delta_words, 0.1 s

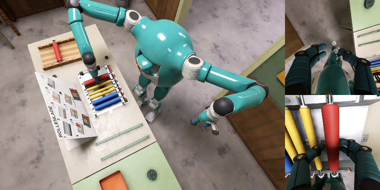R -250 1095 604, 0 100 0, -45 0 89, 38, tips 0 -28 146, 12 27 147, -12 27 147. L 339 837 232, -1 100 0, -99 -1 -11, 32, tips 0 25 145, 12 -24 147, -12 -24 147. Base. Camera 1147, 6 91 41, 100 -7 0

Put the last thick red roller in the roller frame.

R left 1 up 19 away 1 tipaway 0 open 2t500499500i500501500m500501500 L close 1t500500500i500500500m500500500 B500500500
